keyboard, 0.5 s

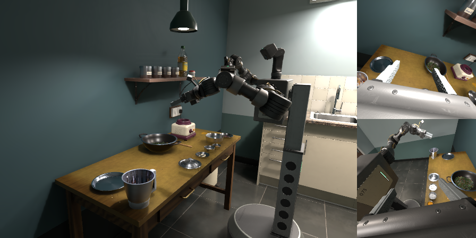R 384 32 1730, -21 49 -84, -97 2 25, 110. L 2 164 1121, -72 44 53, 55 -9 83, 85. Camera 612, 0 22 98, 100 -2 0

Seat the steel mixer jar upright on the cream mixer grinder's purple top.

L> a47 f54 s28 q20 l5 x8
